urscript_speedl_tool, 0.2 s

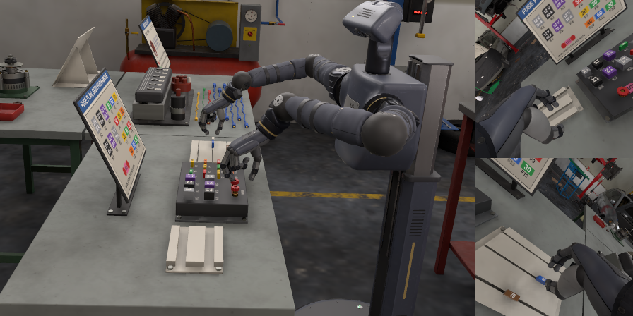R -65 669 2079, 0 100 0, -100 0 -6, 22, tips 14 28 124, 24 65 125, 6 65 125, -10 40 66, -22 39 60. L 38 570 1405, 0 100 1, 100 0 4, 36, tips 15 -21 124, 24 -72 126, 6 -72 125, -10 -41 66, -22 -39 59. Base. Camera 1554, 2 35 94, 100 -5 0

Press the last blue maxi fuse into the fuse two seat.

speedl(in_tool([-0.002, -0.007, 0.019, 0.00, 0.00, 0.00]), a=5) # right
rq_move(195) # right
set_thumb([0.000, 0.000, 0.000]) # right
set_index([0.000, 0.000, 0.000]) # right
set_middle([0.000, 0.000, 0.000]) # right
set_ring([0.000, 0.000, 0.000]) # right
set_little([0.000, 0.000, 0.000]) # right
speedl(in_tool([0.000, 0.000, 0.000, 0.00, 0.00, 0.00]), a=5) # left
rq_move(160) # left
set_thumb([0.000, 0.000, 0.000]) # left
set_index([0.000, 0.000, 0.000]) # left
set_middle([0.000, 0.000, 0.000]) # left
set_ring([0.000, 0.000, 0.000]) # left
set_little([0.000, 0.000, 0.000]) # left
set_base([0.000, 0.000, 0.00])
